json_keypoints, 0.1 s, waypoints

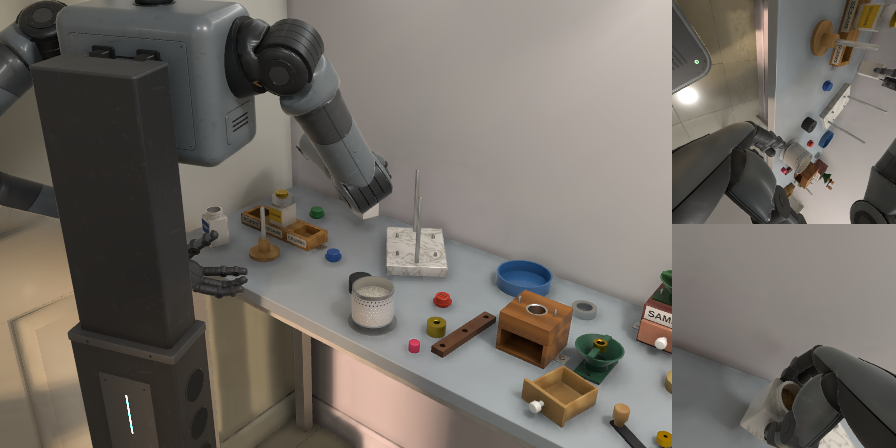R 583 -201 103, 0 0 -100, 76 -65 0, 43, tips 17 16 124, 26 76 125, 6 76 124, -13 40 59. L 99 -67 143, 20 -91 35, -35 27 90, 96, tips 17 13 122, 29 -106 123, 6 -107 125, -18 -107 121. Base. Camera -967 -680 818, 84 30 -45, 34 -94 0
{"right": {"points": [583.6, -200.7, 223.4, 559.2, -180.6, 103.4, 607.4, -221.4, 103.4], "thumb": [16.5, 16.3, 123.6], "index": [26.2, 75.9, 124.6], "middle": [5.6, 76.0, 124.3], "ring": [-13.3, 40.1, 58.6]}, "left": {"points": [75.1, 42.3, 100.8, 78.9, -51.7, 195.2, 119.6, -83.0, 91.1], "thumb": [16.9, 12.7, 121.9], "index": [29.1, -106.0, 123.5], "middle": [5.6, -106.9, 124.6], "ring": [-18.0, -107.0, 121.0]}, "base": [0.0, 0.0, 0.000]}

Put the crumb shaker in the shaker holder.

{"right": {"points": [564.3, -182.8, 231.3, 539.7, -178.4, 111.4, 588.2, -185.7, 111.2], "thumb": [19.5, 43.2, 117.4], "index": [25.2, 61.3, 121.7], "middle": [5.6, 62.5, 120.4], "ring": [-13.2, 40.6, 57.5]}, "left": {"points": [76.7, 42.9, 100.6, 79.7, -50.9, 195.3, 120.6, -82.6, 91.4]}}
